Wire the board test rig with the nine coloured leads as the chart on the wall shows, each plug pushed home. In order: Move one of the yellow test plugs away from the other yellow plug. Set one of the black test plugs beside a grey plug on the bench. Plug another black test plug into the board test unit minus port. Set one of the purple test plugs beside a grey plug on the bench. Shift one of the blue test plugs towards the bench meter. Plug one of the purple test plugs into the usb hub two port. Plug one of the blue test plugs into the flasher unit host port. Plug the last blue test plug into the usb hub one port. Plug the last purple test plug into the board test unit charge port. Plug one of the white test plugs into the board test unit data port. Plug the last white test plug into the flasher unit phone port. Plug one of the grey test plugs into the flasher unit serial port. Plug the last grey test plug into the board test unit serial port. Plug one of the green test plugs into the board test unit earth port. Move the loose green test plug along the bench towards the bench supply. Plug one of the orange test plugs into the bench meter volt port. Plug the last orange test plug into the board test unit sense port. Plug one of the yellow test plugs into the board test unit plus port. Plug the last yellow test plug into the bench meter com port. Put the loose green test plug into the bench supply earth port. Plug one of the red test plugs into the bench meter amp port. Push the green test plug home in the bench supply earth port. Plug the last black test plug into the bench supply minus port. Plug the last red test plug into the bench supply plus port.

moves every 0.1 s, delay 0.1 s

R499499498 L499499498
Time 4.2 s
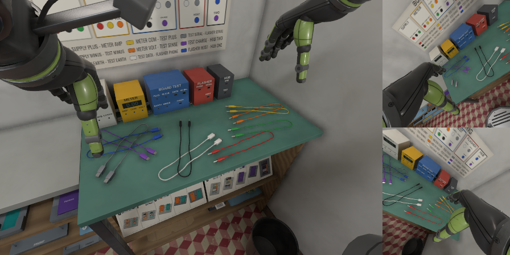C543 R549541346500600500467500594096t515488623i521606624m504606625r487607622l472604602e614537296 L462547304500600500533500405096t515512623i521394624m504394625r487393622l472396602e398509258 E481542

Rm500498500
Ri498500500m500481499r500489501l500498501
Ri496500500m500456485r500458494l502476507
Ri495500500m502444462r502436467l506446496
Rm502458456r503448447l507438468
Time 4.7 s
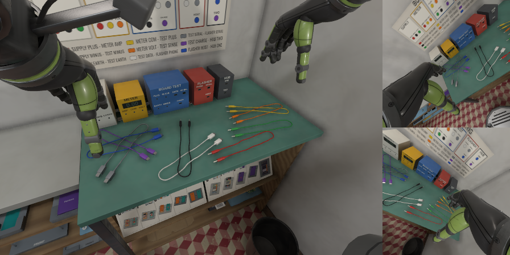C543 R549541345500600500467500594087t515488623i518605624m504574618r487579621l473590608e614537296 L462547304500600500533500405096t515512623i521394624m504394625r487393622l472396602e397509258 E481542

Ri498500500m502481468r502475456l504461454
Rl502488462
Rm500498493
Rt500501500i499499500m500500495r500501495l501500494
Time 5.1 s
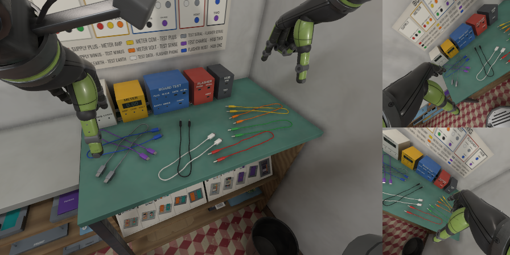C543 R549541345500600500467500594072t515488623i516605624m506544579r490539571l478539563e614537296 L462547304500600500533500405096t515512623i521394624m504394625r487393622l472396602e397509258 E481542

Rt500511501i499489501 L492503496
Rt500512501l500500499 L480510490
Rt500514499i500485496 L466517484
Rt500512494i500487489 L456522480
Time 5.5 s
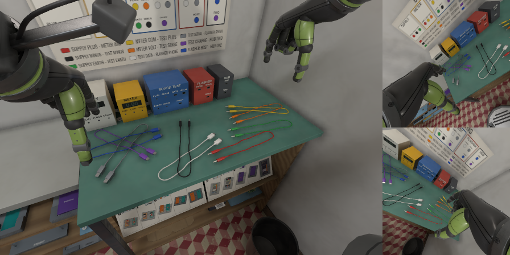C543 R548541345500600500467500594056t515498624i515595625m506544574r490540567l479539560e613537296 L456550302500600500533500405096t515512623i521394624m504394625r487393622l472396602e393512255 E481542

Rt500513486i501486483 L452524477
Rt500511485i501489487 L452524476
Rt501511488i502490493 L452525477500500500500
Rt502512494i502490498 L453525478e474537442
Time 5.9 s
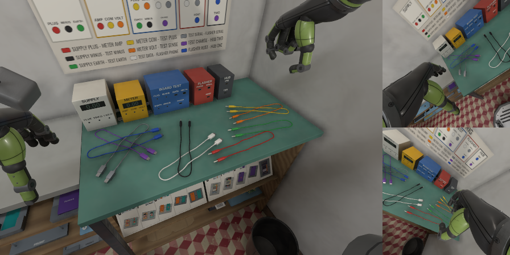C543 R549541346500600500467500594031t516514610i516577608m506544574r490540567l479539560e614537296 L436561292500600500533500406096t515512623i521394624m504394625r487393622l472396602e377525239 E481542

R500499499i501495500 L452524477e482537437
Rt500504499i500495500 L452524477e489539434
L452525478
L452525478
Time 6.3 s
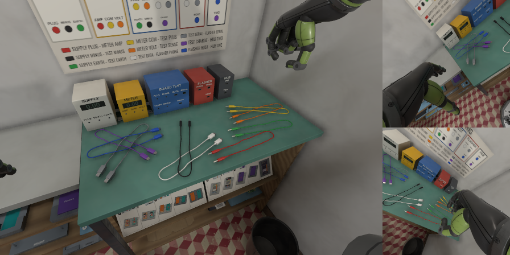C543 R549541346500600500467500594017t517524606i517569608m506544574r490540567l479539560e614537296 L414573283500600500533500405096t515512623i521394624m504394625r487393622l472396602e369543212 E481542

Rt500502500i500499500 L459521481
L470515486
Rt501503500 L483508492
Rt500500499i500497499r500500499 L494503497
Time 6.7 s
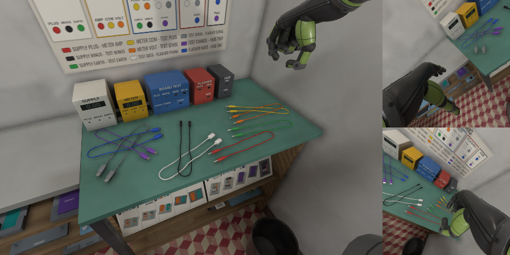C543 R549540346500600500467500594015t517526606i517568608m506544574r490540567l479539560e614537296 L398581276500600500533500406096t515512623i521394624m504394625r487393622l472396602e373555189 E481542

Rt500503499i501494498m500500498r500500497l500500498
Rt500501499i500498499m501500500r500500499l501500500
Rt501500501i500502501m500500501 L500499500
Rt500499501r500500501l500500501
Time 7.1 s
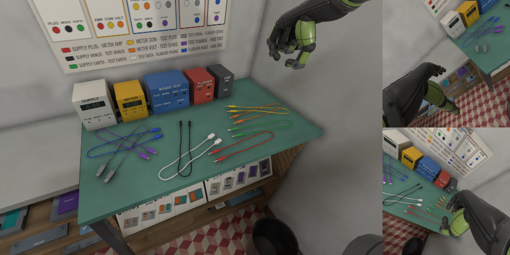C543 R549541346500600500467500594011t517528605i518564607m506543573r490540565l479539559e614536296 L398582275500600500533500406096t515512623i521394624m504394625r487393622l472396602e373556186 E481542

Rr500500501
R500498499 L500498500
hold
hold
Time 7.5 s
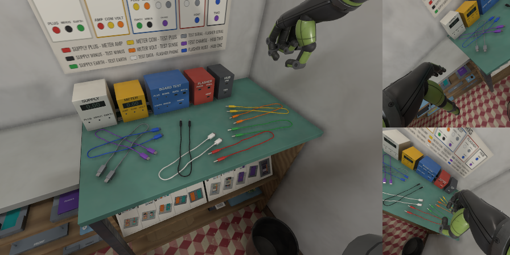C543 R549540346500600500467500594013t517527606i518567608m506543575r490540566l478539560e614536296 L398581275500600500533500406096t515512623i521394624m504394625r487393622l472396602e373556187 E481542

hold
R500497500e500497500 L500497500e500498500
R500491500e500491500 L500490500e500491500
R500482500e500483500 L500482500e500483500
R500476500e499478501 L500477500e500479501
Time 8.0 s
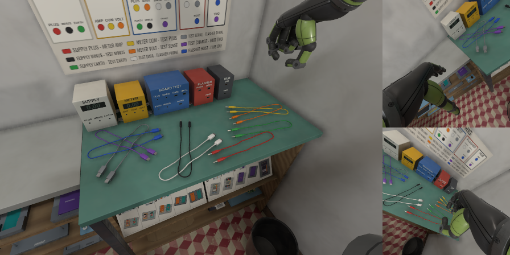C543 R549540346500600500467500594014t517527606i518567608m506543575r490540566l478539560e614536296 L398581275500600500533500406096t515512623i521394624m504394625r487393622l472396602e373556187 E481542

R500474500e499477501 L500474500e499478501
R500476500e499478500 L500475500e500479501
R501480499e500481500 L500480500e500481500
R501481499e501482500 L501482499e500481499
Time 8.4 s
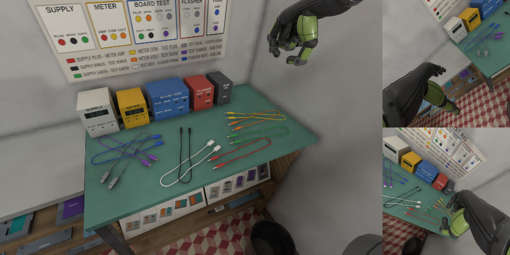C543 R549538346500600500467500594014t517527606i518567608m506543575r490540566l478539560e613535296 L398579275500600500533500406096t515512623i521394624m504394625r487393622l472396602e373555187 E481542

R500483500e502481499 L501482499e501480498
R500488500e502485498 L500488500e501484497
hold
hold
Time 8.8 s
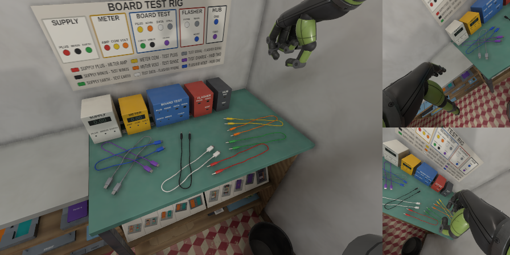C543 R549540346500600500467500594014t517527606i518567608m506543575r490540566l478539560e614536296 L398581275500600500533500406096t515512623i521394624m504394625r487393622l472396602e373556187 E481542

hold
hold
hold
R500499499 B501498503
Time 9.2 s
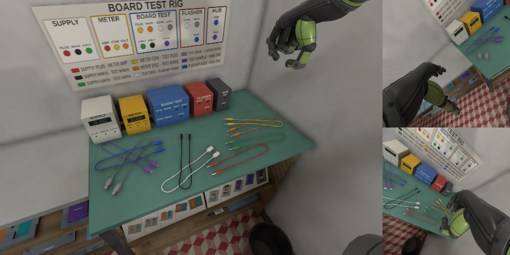C543 R549540346500600500467500594014t517527606i518567608m506543575r490540566l478539560e614536296 L398582275500600500533500406096t515512623i521394624m504394625r487393622l472396602e373556187 E481542

B505491513
B512480528
B519469543
B524460555
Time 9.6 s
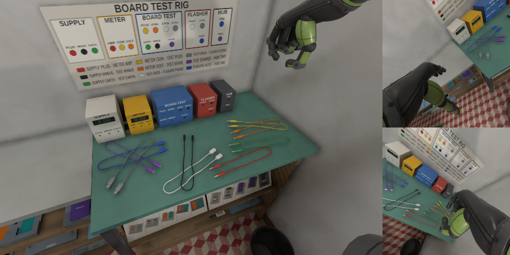C542 R549540346501600501467500594014t517527606i518567608m506543575r490540566l478539560e616537298 L398582276501600501533500406096t515512623i521394624m504394625r487393622l472396602e375556189 E481542

B527455563
B529453567
L498500499 B529454565
B525459558
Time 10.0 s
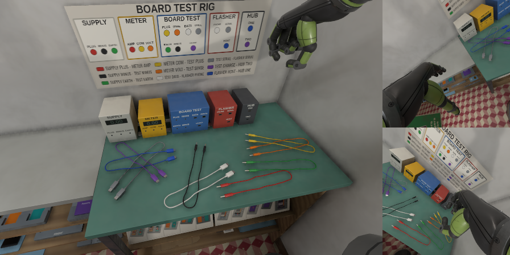C543 R549541346500600500467500594014t517527606i518567608m506543575r490540566l478539560e613537296 L398581276500600500533500406096t515512623i521394624m504394625r487393622l472396602e372556187 E481542

B520467547
B514477534
B507488518
hold
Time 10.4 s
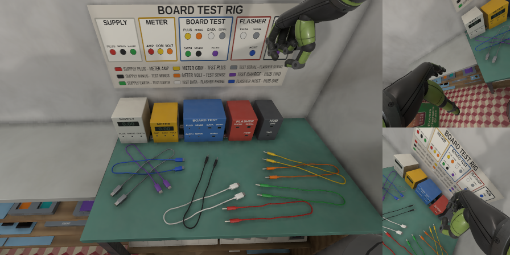C543 R548541345500600499467501594014t517527606i518567608m506543575r490540566l478539560e612536295 L397581275500600500533500406096t515512623i521394624m504394625r487393622l472396602e372556184 E481542

hold
hold
hold
hold
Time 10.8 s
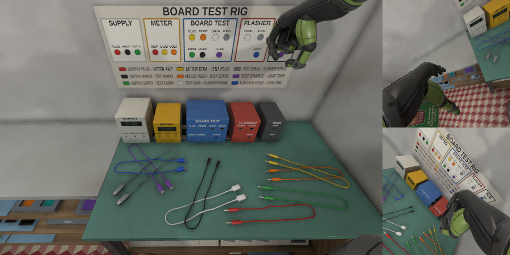C543 R549540345500600500467500594014t517527606i518567608m506543575r490540566l478539560e614536297 L398581275500600500533500406096t515512623i521394624m504394625r487393622l472396602e374556187 E481542

hold
hold
hold
R501501498t500501500i500498500
